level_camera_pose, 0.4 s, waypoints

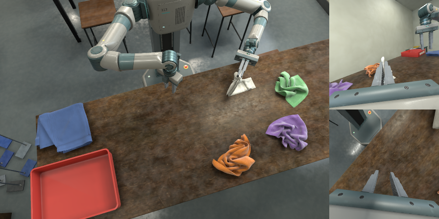R -9 1046 591, 0 100 0, 78 0 -63, 42. L 392 1055 672, -42 -5 -90, -91 0 42, 5. Base. Camera 1238, -4 91 40, 100 4 0
R498762398500600500578500437042 L598764418458495410409500542005 B500500500

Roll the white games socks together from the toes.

R498761398 L598762418459490409416465542000
